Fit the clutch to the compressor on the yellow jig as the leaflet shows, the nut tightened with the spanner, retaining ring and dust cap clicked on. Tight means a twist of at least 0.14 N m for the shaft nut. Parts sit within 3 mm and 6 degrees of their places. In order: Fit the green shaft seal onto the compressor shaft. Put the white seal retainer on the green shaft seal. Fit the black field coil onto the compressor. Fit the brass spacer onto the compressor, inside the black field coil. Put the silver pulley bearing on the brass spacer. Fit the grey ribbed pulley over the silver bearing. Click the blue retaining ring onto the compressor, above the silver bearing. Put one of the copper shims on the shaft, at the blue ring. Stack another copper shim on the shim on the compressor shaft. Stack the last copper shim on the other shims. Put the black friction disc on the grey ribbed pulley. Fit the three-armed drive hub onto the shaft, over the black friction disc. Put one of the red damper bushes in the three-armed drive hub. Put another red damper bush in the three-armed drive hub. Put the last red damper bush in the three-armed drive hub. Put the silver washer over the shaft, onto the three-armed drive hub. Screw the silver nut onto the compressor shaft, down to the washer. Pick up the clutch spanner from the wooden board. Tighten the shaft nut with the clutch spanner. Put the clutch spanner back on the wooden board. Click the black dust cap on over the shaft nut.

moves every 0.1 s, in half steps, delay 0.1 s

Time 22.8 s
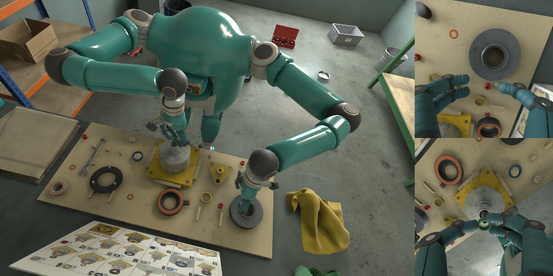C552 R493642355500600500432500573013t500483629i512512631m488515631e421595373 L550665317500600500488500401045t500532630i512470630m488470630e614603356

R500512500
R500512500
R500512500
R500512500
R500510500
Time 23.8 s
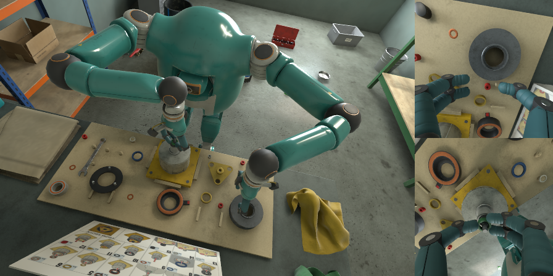C552 R493648355500600500432500573013t500483629i512512631m488515631e420598373 L550665317500600500488500401045t500532630i512470630m488470630e614603356

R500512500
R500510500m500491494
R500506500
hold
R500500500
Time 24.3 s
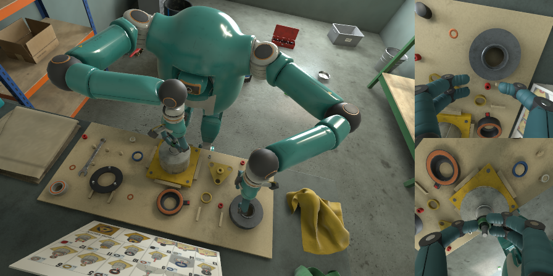C552 R493650355500600500432500573013t500483629i512512630m488515630e420599373 L550665317500600500488500401045t500532630i512470630m488470630e614603356

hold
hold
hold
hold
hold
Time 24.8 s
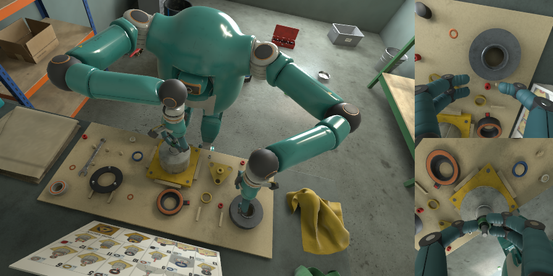C552 R493650355500600500432500573013t500483629i512512630m488515630e420599373 L550665317500600500488500401045t500532630i512470630m488470630e614603356

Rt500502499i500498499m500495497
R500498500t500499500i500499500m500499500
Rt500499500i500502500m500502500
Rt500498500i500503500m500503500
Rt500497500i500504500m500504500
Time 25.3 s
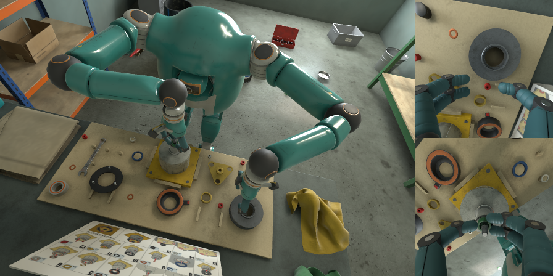C552 R493650355500600500432500573017t500481629i512513631m488517630e420599373 L550665317500600500488500401045t500532630i512470630m488470630e614603356

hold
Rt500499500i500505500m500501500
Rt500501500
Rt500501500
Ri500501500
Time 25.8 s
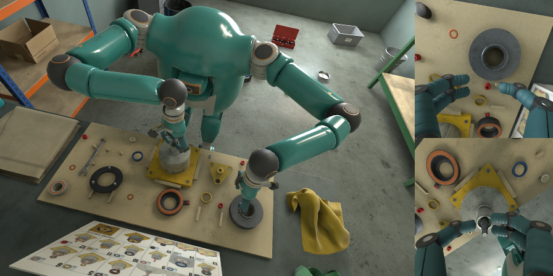C552 R493650355500600500432500573022t500480629i512519631m488519630e420599373 L550665317500600500488500401045t500532630i512470630m488470630e614603356

hold
hold
R498478501
R497456503t500498500i500502500m500502500
R482454510
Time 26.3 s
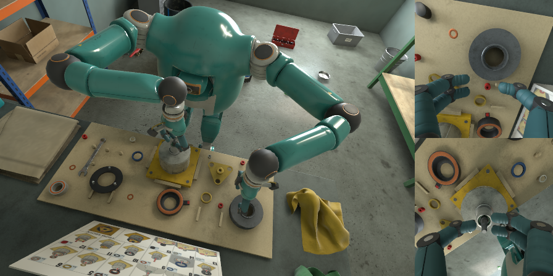C552 R492645355500600500432500573023t500480629i512519631m488519630e420596373 L550665317500600500488500401045t500532630i512470630m488470630e614603356

R465470517
R440494529
R424520540
R420546541
R424562540
